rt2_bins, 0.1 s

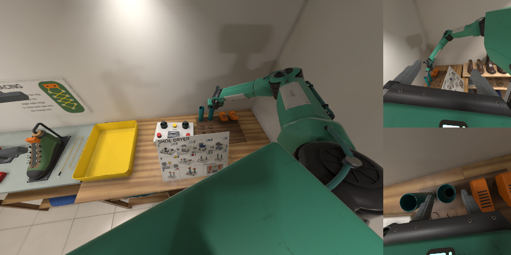R 706 -519 162, 40 -17 -90, -40 -92 -1, 61. L 431 203 662, -10 -99 -11, -92 13 -37, 110. Base. Head -27 52. Camera 123 -35 859, 55 -28 -79, -46 -89 0

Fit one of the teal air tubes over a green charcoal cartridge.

0 131 126 122 128 128 128 113 128 128 128 128 128 128 0 128 128 128 128 128
